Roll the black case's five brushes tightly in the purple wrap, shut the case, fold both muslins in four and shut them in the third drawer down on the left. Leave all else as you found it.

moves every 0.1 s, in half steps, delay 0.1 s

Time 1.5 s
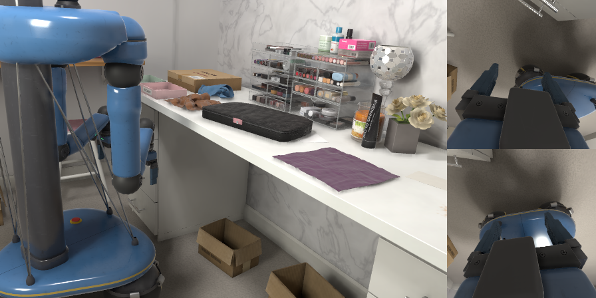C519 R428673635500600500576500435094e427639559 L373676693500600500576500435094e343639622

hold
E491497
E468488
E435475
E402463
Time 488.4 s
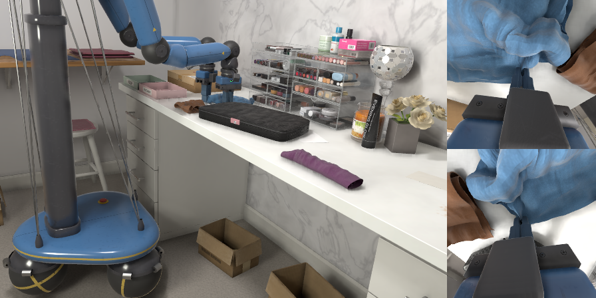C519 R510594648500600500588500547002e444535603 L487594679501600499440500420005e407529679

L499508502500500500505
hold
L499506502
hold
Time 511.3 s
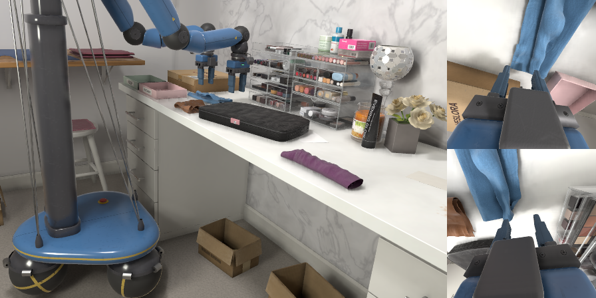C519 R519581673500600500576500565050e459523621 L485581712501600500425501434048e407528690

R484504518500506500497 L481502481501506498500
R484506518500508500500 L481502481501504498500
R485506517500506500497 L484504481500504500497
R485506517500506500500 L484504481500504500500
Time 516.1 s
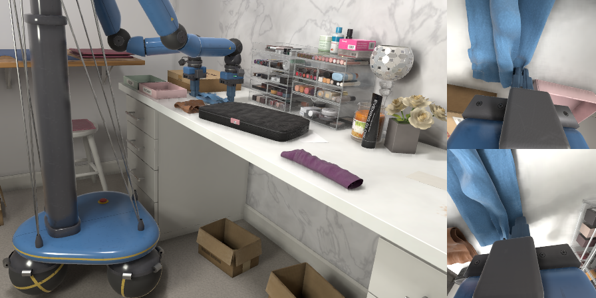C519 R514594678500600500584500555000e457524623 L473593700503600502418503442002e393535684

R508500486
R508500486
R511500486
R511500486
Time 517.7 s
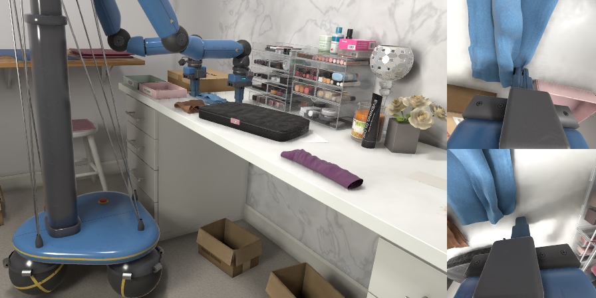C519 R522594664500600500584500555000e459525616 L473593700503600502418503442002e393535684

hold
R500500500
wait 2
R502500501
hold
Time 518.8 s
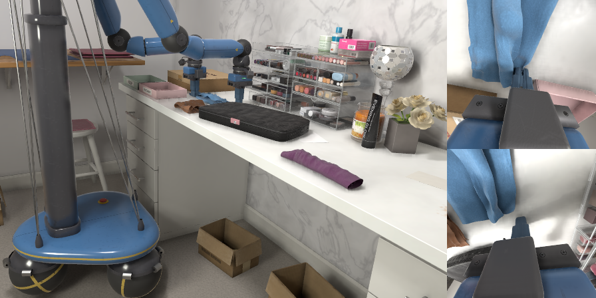C519 R522592664500600500584500555000e459526616 L473593700503600502418503442002e393535684

R488462497500504500500
R477474500
R466488502500502500500
R462496505
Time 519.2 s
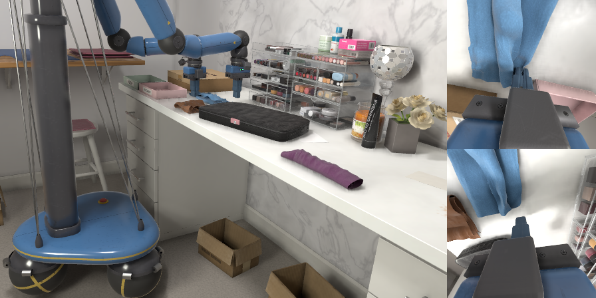C519 R518585664500600500585500553000e455528614 L473593700503600502418503442002e393535684

R462496505
R462494505
R462494505
R462496505501500498500
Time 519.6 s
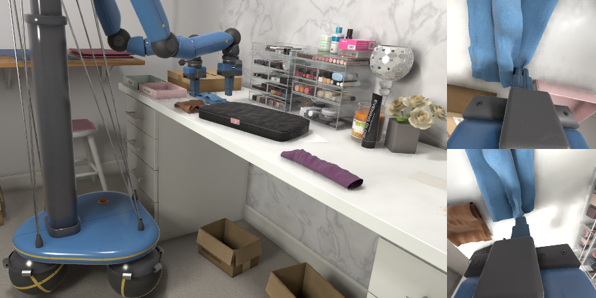C519 R510583665500600500585500552000e450531612 L473593700503600502418503442002e393535684

R462496505
R465504504
R469514505501500498500
R471518506
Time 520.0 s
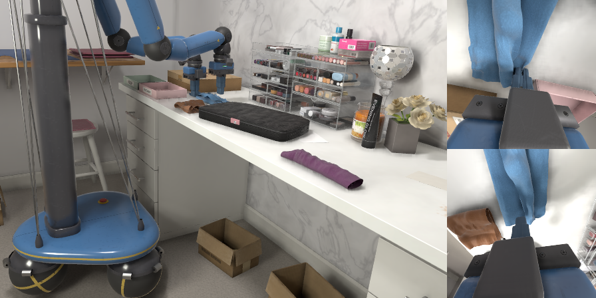C519 R501583666501600501585498552000e444533610 L473593700503600502418503442002e393535684

R472518504501500498500
R484522504
R495528501
R500532500
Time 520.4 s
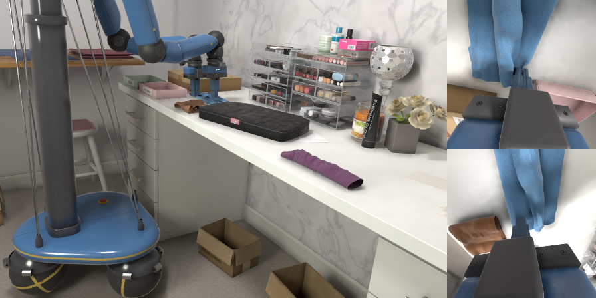C519 R496587667503600501585497552000e440535608 L473593700503600502418503442002e393535684

R500530500
R500518500
hold
hold
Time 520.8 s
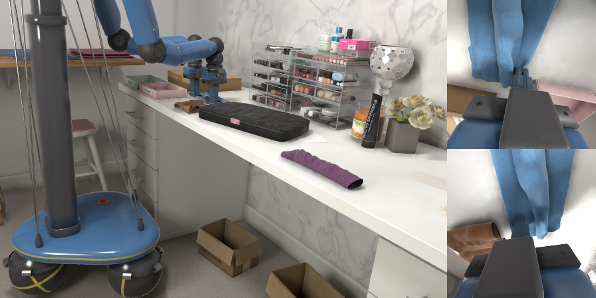C519 R496593667503600501585497552000e440535607 L473593700503600502418503442002e393535684

hold
L498502499500500500490
hold
L500504500
R500502500
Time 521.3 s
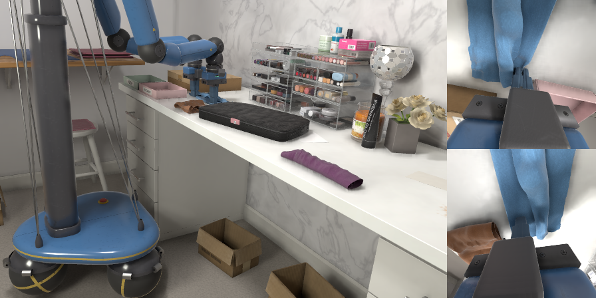C519 R496593667503600501585497552000e440535607 L473593700503600502418504442002e393535684

hold
hold
R502498501500500500508 L499502502500500500510
R505500503 L502502504500500500506
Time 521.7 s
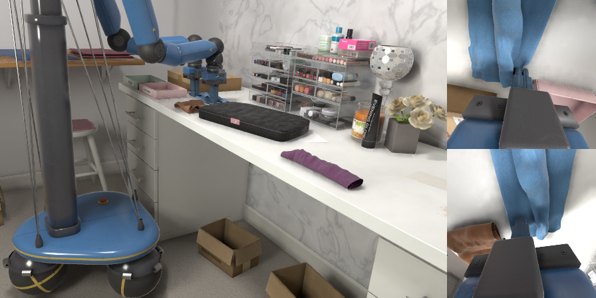C519 R496593667503600501585497552000e440535607 L473593700503600502418504442002e393535684

R507502504500500500514 L507502504500500500512
R507502504 L507502504
R507500504500500500521 L506500506500500500509
R507498504 L506498506
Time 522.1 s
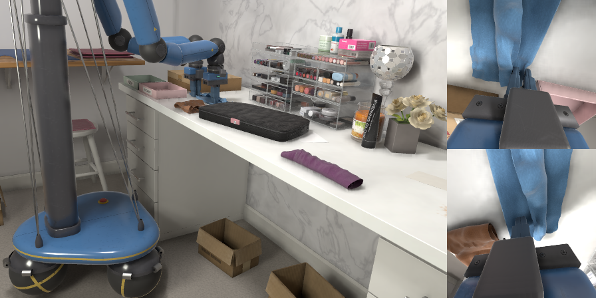C519 R497594668503600501585497552006e441534608 L474594701503600502418503442016e394534684

R507500504500500500515 L507498504500500500507
R507502504 L507498504
R507500504500500500507 L507500504500500500507
R507500504 L507500504
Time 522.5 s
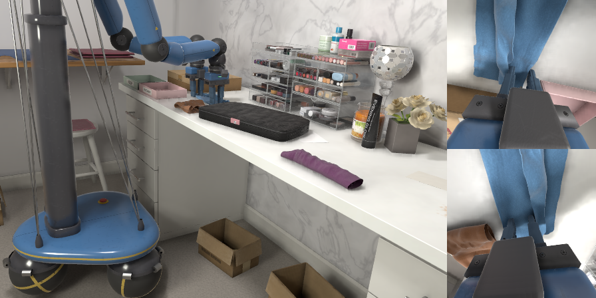C519 R499594669503600501585497552034e442534609 L476593702503600502418503442034e396534685

R508500502500500500507 L507500504500500500507
R506500501 L507498504
R505500503500500500507 L507498504500500500507
R507500504 L507500504
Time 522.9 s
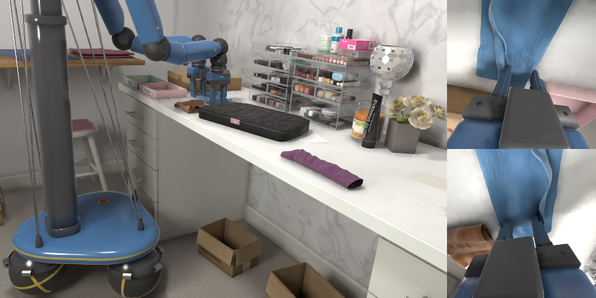C519 R500594669503600501585497552048e443533611 L477593703503600502418503442048e397533685

R507502504500500500507 L504500505500500500507
R507502504 L504500505
R507500504500500500507 L507500504500500500507
R507502504 L507498504
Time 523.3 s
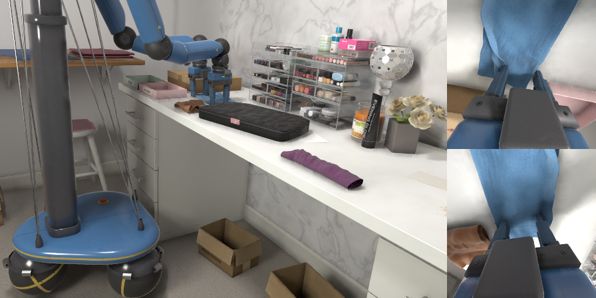C519 R502594670502600501585497552062e445532612 L479593704503600502418503442062e399532686

R507502504501500498507 L507498504500500500507
R507502504 L507500504
R505502503500500500507 L507500504502500501507
R507502504 L507500504
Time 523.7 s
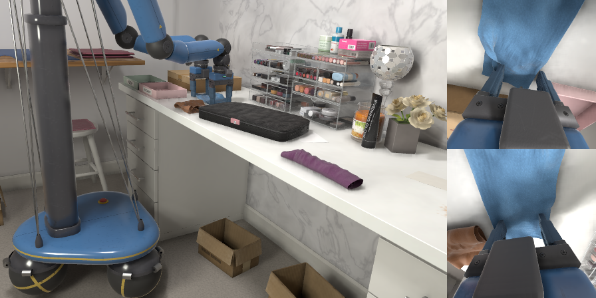C519 R503594671503600501585497552076e446532613 L480593705503600502418503442076e400532686

R507504504500500500507 L507500504500500500507
R507502504 L507498504
R505502503501500498497 L505498503
R503502502501500498490
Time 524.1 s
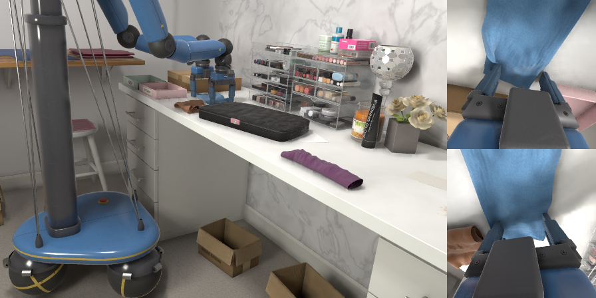C519 R504594672502600501585498552084e447531614 L482593705502600502418503442084e402531687

R500502500501500498497 L500502500
R500502500
R500502500501500498506 L500502500
hold
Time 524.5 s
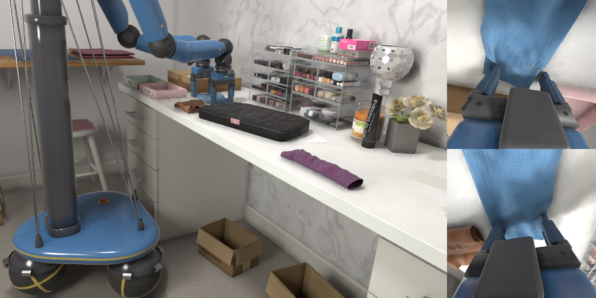C519 R505594672502600501585497552082e448531614 L482593706502600502418503442084e402531687

hold
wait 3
R502498501 L507498504
R503492502 L514492508
R503482502 L512482507
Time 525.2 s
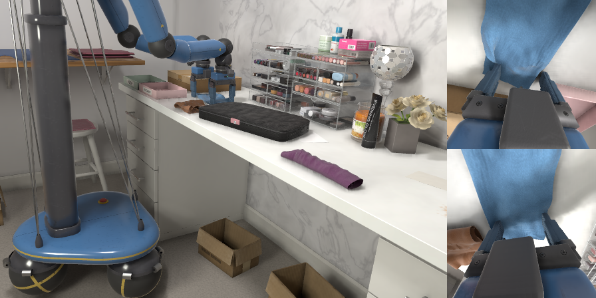C519 R505594672503600501585497552084e448531614 L482593706503600502418503442084e403530687

R502474501 L507474504
R500472500 L505470503
R500472500500502500464 L504470505500498500464
R503476495499514502500 L498472508501488498500
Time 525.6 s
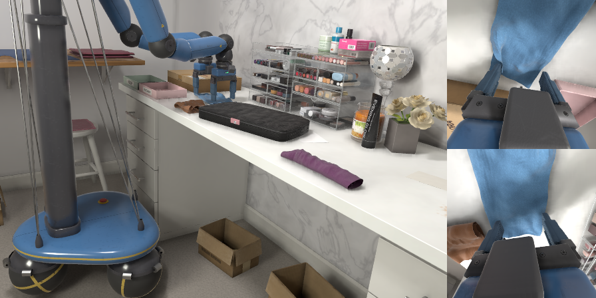C519 R505589672503600502585497552084e448531614 L485588707503600502418503442084e405529688

R505482489501526503500 L491474511499478497500
R504484486502532501500 L485476512499474497500
R504484486500534500500 L487474511499474497500
R504484486499534502500 L487476511499474497500
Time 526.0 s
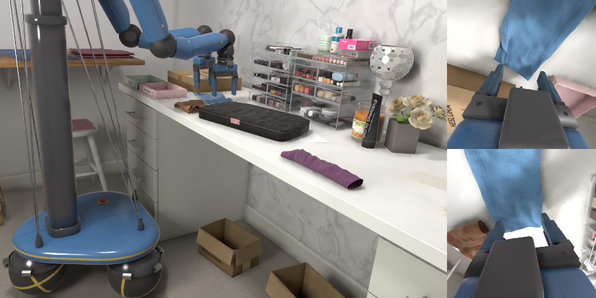C519 R506585670502600502593497537073e448531614 L483582709504600502427505431067e403530688

R504484486499534502500 L487476513499472497500
R504484486499534502500 L487476513499472497500
R504484486499534502500 L488476512499474497500
R504484486499534502500 L487476511501474498500
